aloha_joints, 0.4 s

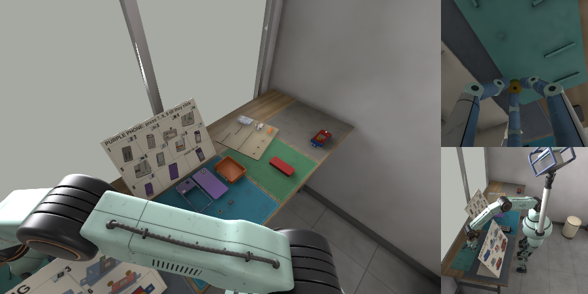R joints -39 63 57 -4 56 100, 507 420 61, 0 0 -100, 52 -86 0, 18, tips 0 -17 146, 15 9 147, -15 8 146. Torso joints 315. Base. Camera 27 155 768, 50 -47 -72, -69 -73 0
[-0.681, 1.106, 0.996, -0.065, 0.980, 1.744, 0.13, 0.000, -0.017, 0.146, 0.015, 0.009, 0.147, -0.015, 0.008, 0.146, 0.315, 0.000, 0.000, 0.000]

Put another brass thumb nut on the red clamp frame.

[-0.682, 1.103, 0.990, -0.064, 0.990, 1.744, 0.02, 0.000, -0.005, 0.141, 0.000, -0.001, 0.138, -0.002, 0.002, 0.139, 0.315, 0.000, 0.000, 0.000]
